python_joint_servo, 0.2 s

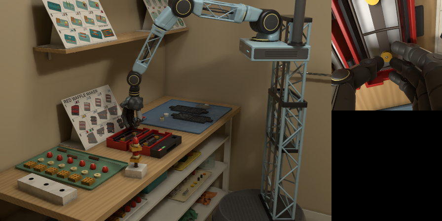R joints -16 74 -10 80 14 25 44, 799 107 91, 5 -5 -100, 72 -69 7, 9, tips 0 -17 176, 30 16 178, 0 15 178, -30 16 179. Torso joints 844. Camera 612 2224 825, 0 -96 -29, -100 0 0
arm.servo_j([-0.276, 1.298, -0.169, 1.391, 0.253, 0.431, 0.763])
arm.gripper.move(0.009)
arm.move_thumb(0.000, -0.017, 0.176)
arm.move_index(0.030, 0.016, 0.178)
arm.move_middle(0.000, 0.015, 0.178)
arm.move_ring(-0.030, 0.016, 0.179)
torso.move(0.844)

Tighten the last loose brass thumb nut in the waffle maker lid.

arm.servo_j([-0.212, 1.291, -0.070, 1.381, 0.087, 0.423, 0.448])
arm.move_index(0.030, 0.015, 0.178)
arm.move_ring(-0.030, 0.015, 0.178)
